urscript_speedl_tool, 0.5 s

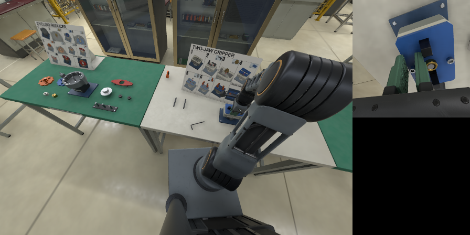R 330 563 371, 0 100 1, 36 -1 93, 14. Base. Camera 661, 0 86 51, 100 0 0

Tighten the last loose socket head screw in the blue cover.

speedl(in_tool([-0.014, -0.022, -0.002, 0.00, 0.00, -2.17]), a=5)
rq_move(216)
set_base([0.000, 0.000, 0.000])
